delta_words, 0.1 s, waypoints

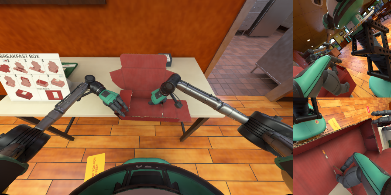R 93 513 364, 33 86 38, -89 42 -18, 27, tips 19 32 124, 18 44 123, 0 102 124, -10 43 56, -22 42 51. L -155 474 269, 43 85 -30, -69 53 49, 44, tips 15 -15 123, 21 -104 125, 6 -44 74, -13 -100 121, -21 -39 59. Base. Head 0 48. Camera 1348, 0 79 62, 100 0 0

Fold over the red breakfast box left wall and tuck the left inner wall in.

R right 6 down 12 near 2 tipnear 1 tipright 2 close 15t500528488i503481490m502505501r500499500l501499502 L away 2 tipaway 0 close 20t504477500i500498500m500500500r500501500l500500500 B500500500 E502500
